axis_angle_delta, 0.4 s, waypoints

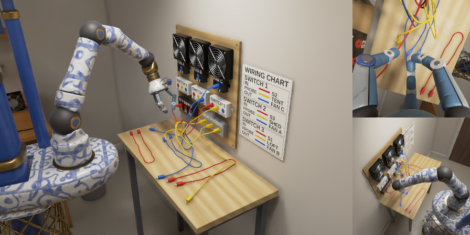R 488 196 152, 22 -40 -89, -98 -7 -21, 18, tips 0 -34 147, 8 4 147, -7 4 147. Base. Camera 179 -1123 771, 23 87 -44, 96 -28 -4

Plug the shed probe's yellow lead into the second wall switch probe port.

position: -0.9 0.4 -3.4; rotation: -0.61 -0.13 0.78 26.5; thumb: 0.0 0.0 0.0; index: 0.0 0.0 0.0; middle: 0.1 0.0 0.0
base: 0.0 0.0 0.0
